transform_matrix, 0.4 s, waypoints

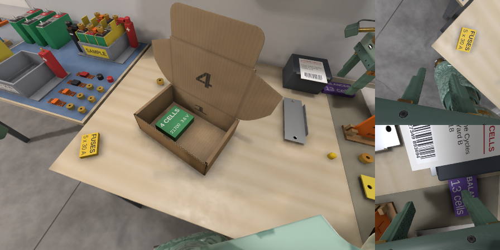R 477 -585 78, -1 1 -100, 88 -47 -2, 78. L 414 286 185, 0 0 -100, -1 -100 0, 39. Base. Camera 206 -16 408, 55 -13 -82, -22 -98 0
right matrix: 0.473 0.881 -0.014 0.477 0.881 -0.473 0.006 -0.585 -0.002 -0.015 -1.000 0.078; gripper: 0.078
left matrix: 1.000 -0.007 0.001 0.414 -0.007 -1.000 0.001 0.286 0.001 -0.001 -1.000 0.185; gripper: 0.039
base: 0.000 0.000 0.000

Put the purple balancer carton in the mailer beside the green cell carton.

right matrix: 0.472 0.882 -0.009 0.518 0.882 -0.472 0.001 -0.609 -0.004 -0.008 -1.000 0.048
left matrix: 1.000 -0.007 -0.001 0.414 -0.007 -1.000 0.002 0.286 -0.001 -0.002 -1.000 0.185; gripper: 0.040
